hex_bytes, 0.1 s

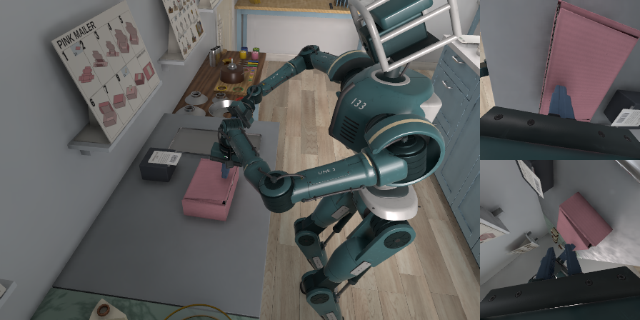R -41 706 1060, -50 38 -78, 50 86 10, 20. L -50 767 887, -13 99 9, -97 -14 18, 0. Base. Camera 869, 0 62 78, 100 0 0

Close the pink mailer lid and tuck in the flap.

80D7D57FB87C81F991D0B8007F5844800800800FFB800800800
